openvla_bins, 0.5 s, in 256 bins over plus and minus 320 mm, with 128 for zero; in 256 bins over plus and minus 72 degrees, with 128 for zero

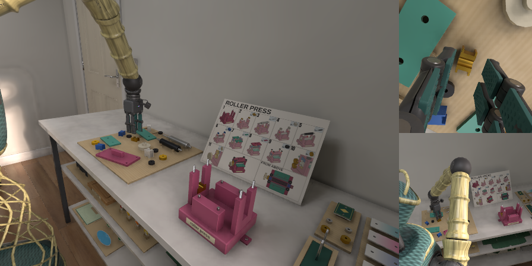R -324 -22 1050, -7 94 34, -40 29 -87, 34. Base. Camera 442, 7 -93 -35

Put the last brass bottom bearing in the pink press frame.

128 141 132 128 129 129 77 128 128 128
